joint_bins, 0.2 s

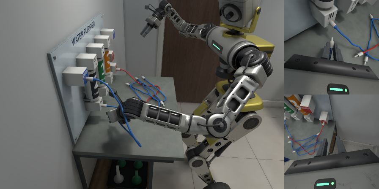R joints 28 74 7 123 -98 88 19, 430 -351 267, 65 16 -74, 24 -97 0, 28. L joints 50 35 -34 70 -95 70 -49, 610 194 75, 37 -66 -66, -87 -49 0, 13. Torso joints 351. Base. Camera 556 849 616, -9 -83 -55, -100 10 1

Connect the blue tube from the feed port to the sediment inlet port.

128 128 128 128 128 128 128 66 122 146 131 168 120 125 170 0 128 128 128 128
